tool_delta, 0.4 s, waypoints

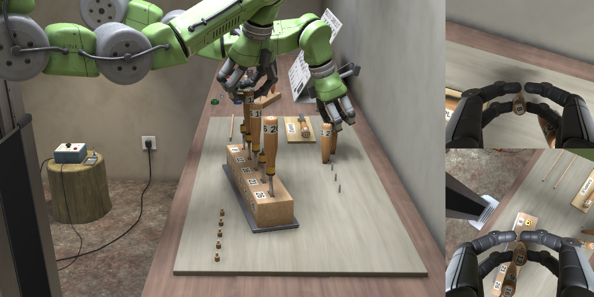R 34 322 1092, -18 94 29, 85 0 53, 4, tips 18 -12 128, 18 8 126, -18 17 130, -18 -17 130. L 283 451 1235, 34 94 7, 20 0 -98, 3, tips 18 14 128, 18 -6 126, -18 -16 131, -18 16 131. Base. Camera 535, -1 38 93, 100 3 0

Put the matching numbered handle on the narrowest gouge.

R500500500500500500499t500500500i500500500m500492496r500508496 L503500491500500500499t500500501i500501500m500510495r500490495 B500500500
